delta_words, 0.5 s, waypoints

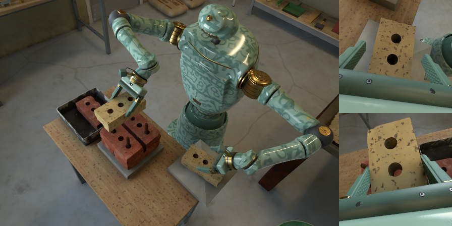R -135 760 622, -52 69 -51, -71 -1 71, 92. L 246 916 485, -59 70 41, 57 -1 82, 110. Base. Camera 1762, 7 78 62, 100 -9 0

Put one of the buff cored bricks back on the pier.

R right 3 down 39 close 10 L right 2 down 30 tipaway 0 B500500500
